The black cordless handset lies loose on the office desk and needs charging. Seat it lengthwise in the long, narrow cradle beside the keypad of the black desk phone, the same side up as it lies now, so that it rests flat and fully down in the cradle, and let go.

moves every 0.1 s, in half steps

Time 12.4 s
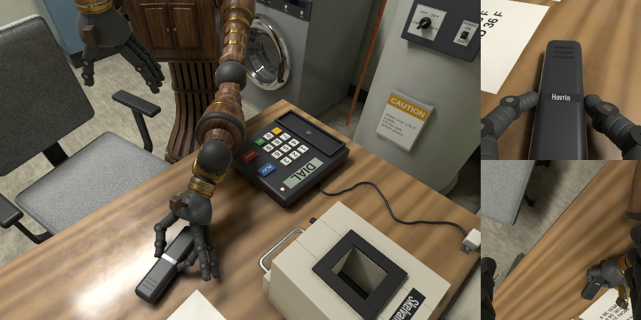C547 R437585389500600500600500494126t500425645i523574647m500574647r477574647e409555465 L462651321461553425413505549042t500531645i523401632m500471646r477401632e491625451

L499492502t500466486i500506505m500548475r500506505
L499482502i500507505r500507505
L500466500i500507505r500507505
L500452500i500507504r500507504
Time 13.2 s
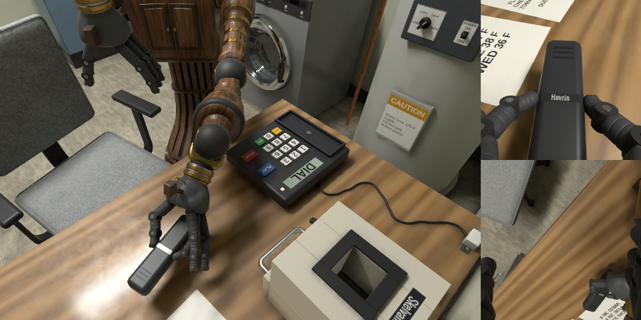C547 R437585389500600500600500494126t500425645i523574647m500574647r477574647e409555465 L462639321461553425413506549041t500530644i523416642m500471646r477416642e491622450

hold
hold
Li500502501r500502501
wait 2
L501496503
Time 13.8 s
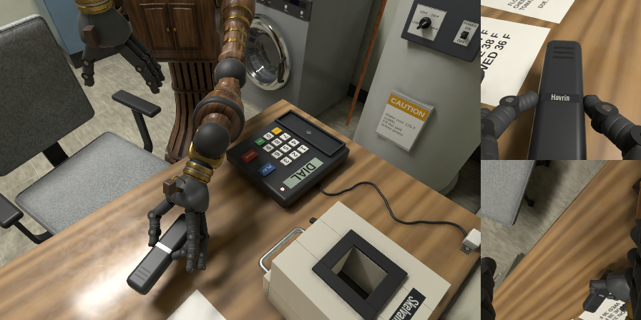C547 R437585389500600500600500494126t500425645i523574647m500574647r477574647e409555465 L461638321461553425413506549041t500530644i523421645m500471646r477421645e490622450

hold
hold
L510484514500490500500
L524472528500478500500
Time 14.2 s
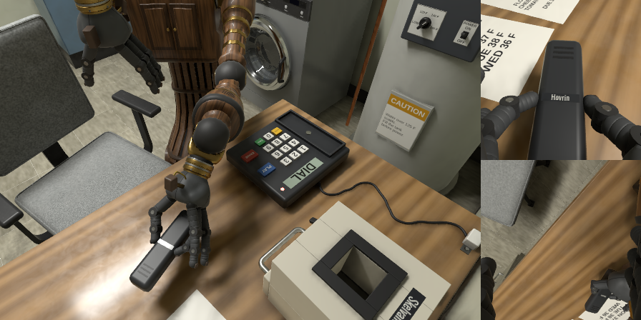C547 R437585389500600500600500494126t500425645i523574647m500574647r477574647e409555465 L463636323465553423411505545041t500530644i523421645m500471646r477421645e490624451

R499498502 L537472546499474502500
L546476557499476502500
L557486566500476500500
L565494572500474500500
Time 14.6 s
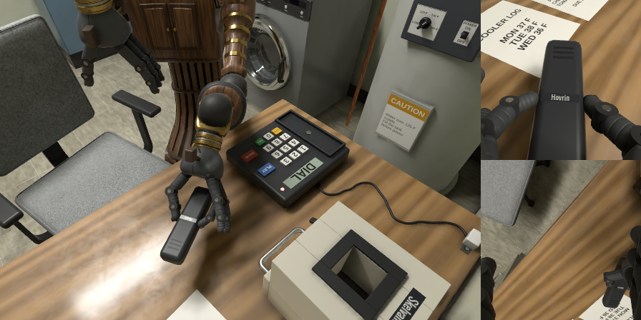C547 R437585389500600500600500494126t500425645i523574647m500574647r477574647e409555465 L474632336480552417404505527041t500530644i523421645m500471646r477421645e491640459

L567500576500474500500
L567498576500474500500
L567498576500474500500
L567500576501474498500
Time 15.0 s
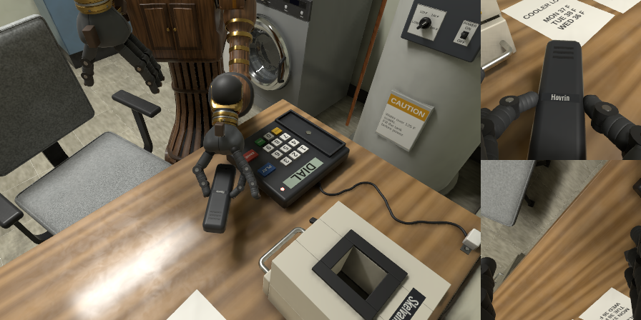C547 R437585389500600500600500494126t500425645i523574647m500574647r477574647e409555465 L489632353496552415400505508041t500530644i523421645m500471646r477421645e495653469

L567500576501474498500
L567500576500472500500
L567500576500472500500
L568500574502474501500
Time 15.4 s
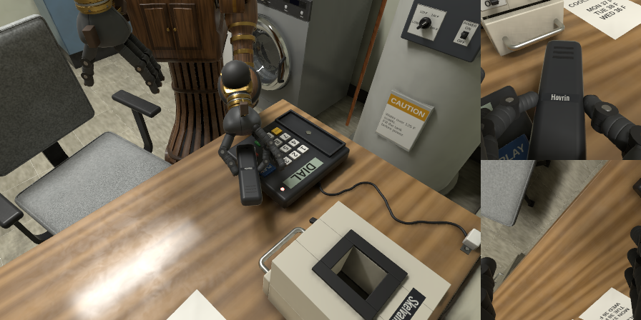C547 R437585389500600500600500494126t500425645i523574647m500574647r477574647e409555465 L504632370513552416401505488041t500530644i523421645m500471646r477421645e501662478

L568500574502474501500
L569500577501474498500
L567500576501474498500
L568498574500472500500
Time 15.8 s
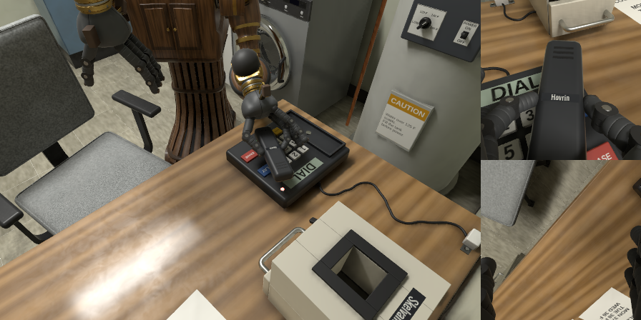C547 R437585389500600500600500494126t500425645i523574647m500574647r477574647e409555465 L519632386529552420405505469041t500530644i523421645m500471646r477421645e511667487

L568498574500472500500
L570500575501472498500
L570502575501474498500
L568502574500474500500
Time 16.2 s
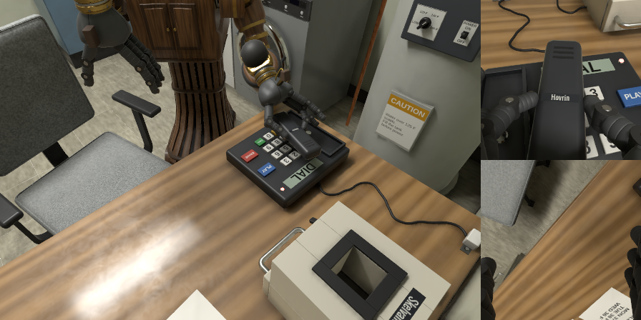C547 R437585389500600500600500494126t500425645i523574647m500574647r477574647e409555465 L535633403544552427413505451041t500530644i523421645m500471646r477421645e527667496

L559506566500472500500
L547510553502474501500
L533514537502476501500
L524514525501480498500
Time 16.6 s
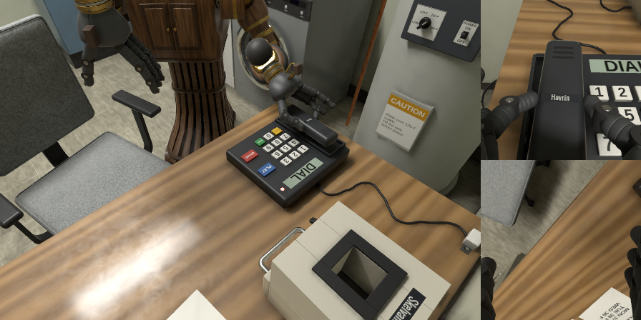C547 R437585389500600500600500494126t500425645i523574647m500574647r477574647e409555465 L544635413557552436424504435041t500530644i523421645m500471646r477421645e539665504

L512510515501488498500
L504502505
hold
hold
hold
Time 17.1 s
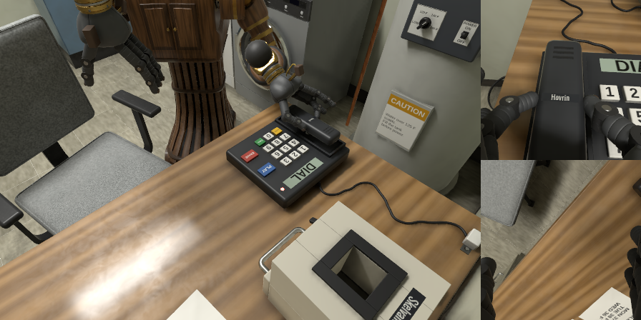C547 R437585389500600500600500494126t500425645i523574647m500574647r477574647e409555465 L545636414559552438426505433041t500530644i523421645m500471646r477421645e538666505

L499502502
L497506501
L497508501
L499508502
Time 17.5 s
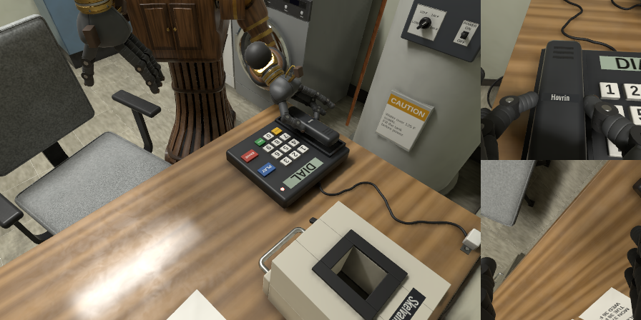C547 R437585389500600500600500494126t500425645i523574647m500574647r477574647e409555465 L545638414559552438426505433041t500530644i523421645m500471646r477421645e537667505

L500508500
L500508500
L499508502
L499508502
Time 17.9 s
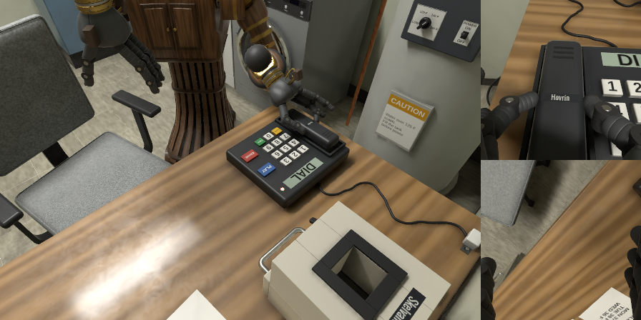C547 R437585389500600500600500494126t500425645i523574647m500574647r477574647e409555465 L545640414559552439426505433041t500530644i523421645m500471646r477421645e537668507

L500508500
L500508500
L499510502
L499510502
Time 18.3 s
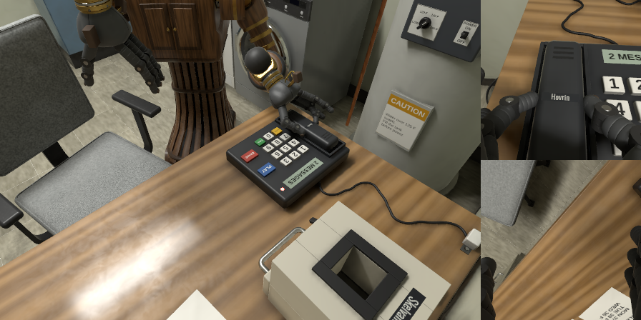C547 R437585389500600500600500494126t500425645i523574647m500574647r477574647e409555465 L545641414559552438426505433041t500530644i523421645m500471646r477421645e536669508

L500498500
hold
hold
hold
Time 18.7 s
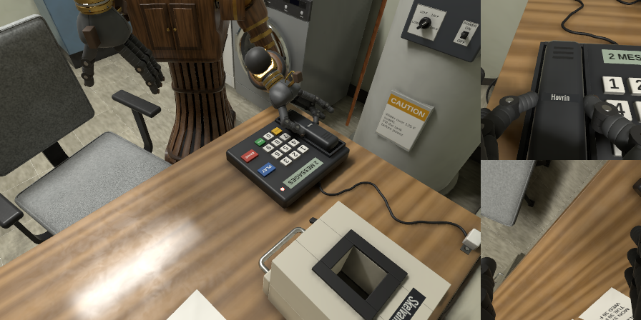C547 R437585389500600500600500494126t500425645i523574647m500574647r477574647e409555465 L545641414559552439426505433041t500530644i523421645m500471646r477421645e536668508

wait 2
Lt500479494m500532488
Lt500496499m500506499
Lt500501500m500499500
Lt500502500m500498500
Lt500503500m500497500
Lt500506500i500496498m500495500r500496498
Lt500510500i500487492m500492500r500487492
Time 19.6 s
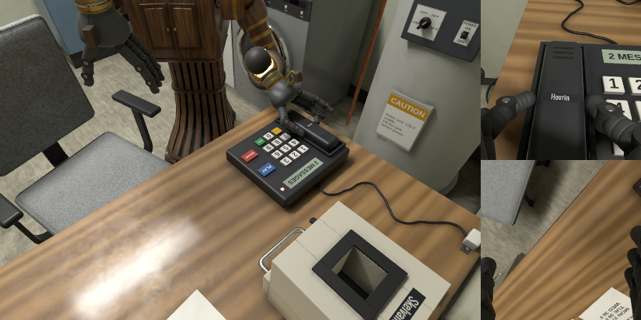C547 R437585389500600500600500494126t500425645i523574647m500574647r477574647e409555465 L545641414559552438426505433050t500534644i523421645m500467646r477421645e536668508

Lt500508500i500483489r500483489
Li500484490m500496500r500484490
Li500490493r500490493
L501494503i500493494r500493494
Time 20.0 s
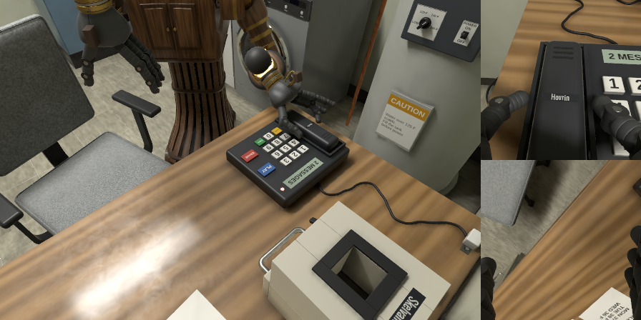C547 R437585389500600500600500494126t500425645i523574647m500574647r477574647e409555465 L545641414559552438426505433063t500541644i523402633m500461646r477402633e536668508

L501478503i500495496r500495496
L503458502498500499500
L507436507497500498500
L516426516496500495500t500505500m500495500
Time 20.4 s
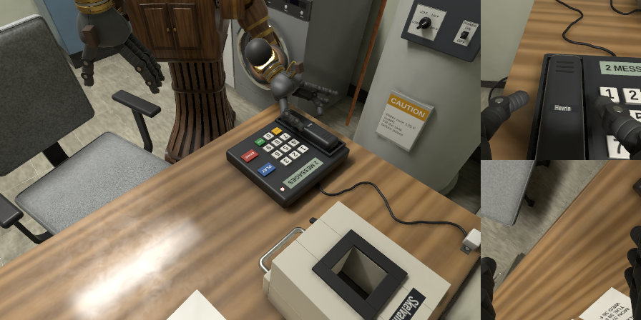C547 R437585389500600500600500494126t500425645i523574647m500574647r477574647e409555465 L545635415560551438426505433063t500541644i523397629m500461646r477397629e540665503

L525434524496500495500
L532444528495500497500
L534448528495500497500m500498500
L529458524495500497500
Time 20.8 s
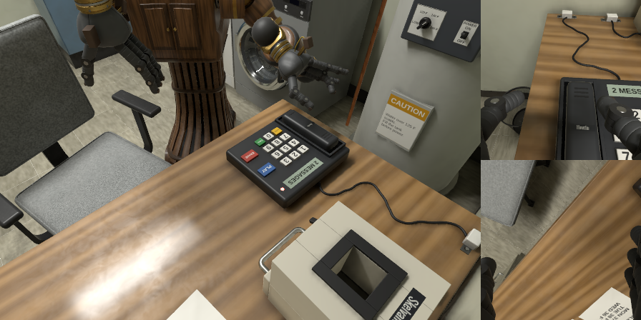C547 R437585389500600500600500494126t500425645i523574647m500574647r477574647e409555465 L552619421561546436426505433072t500546644i523397629m500456646r477397629e561648505

L523466523495500497500
L518474519498500496500
L511484509
hold
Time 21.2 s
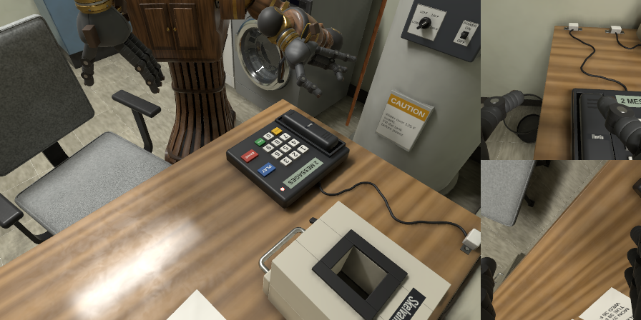C547 R437585389500600500600500494126t500425645i523574647m500574647r477574647e409555465 L556614424563543435426505432073t500546644i523397629m500456646r477397629e576630512

hold
hold
hold
hold
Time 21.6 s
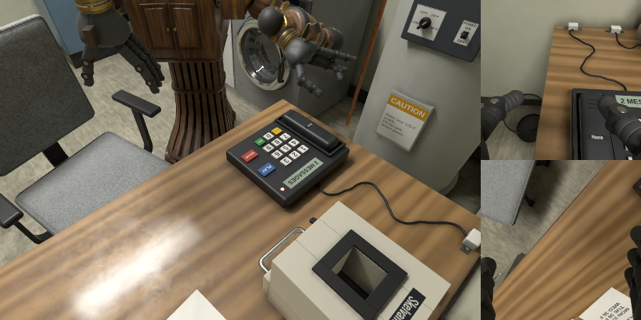C547 R437585389500600500600500494126t500425645i523574647m500574647r477574647e409555465 L556614424563543435426505432073t500546644i523397629m500456646r477397629e576630512

hold
hold
hold
hold
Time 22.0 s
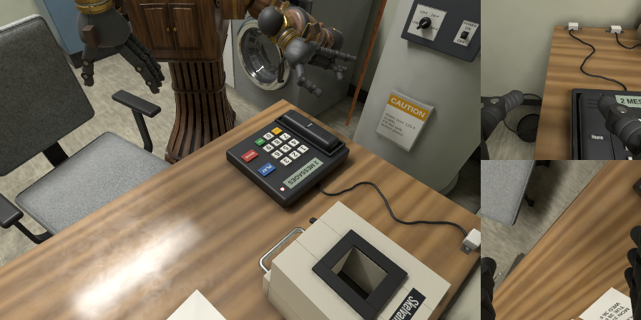C547 R437585389500600500600500494126t500425645i523574647m500574647r477574647e409555465 L556614424563543435426505432073t500546644i523397629m500456646r477397629e576630512

done
